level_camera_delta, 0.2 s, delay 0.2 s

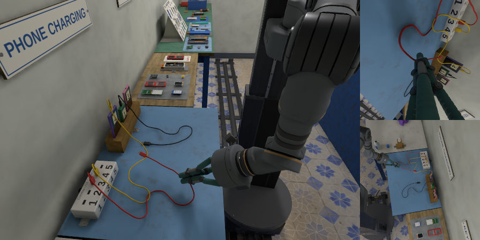R -2 538 415, -72 63 30, -62 -39 -68, 4. Base. Camera 588, -2 61 79, 100 3 0

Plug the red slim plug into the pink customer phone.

R540521516499495498496 B500500500
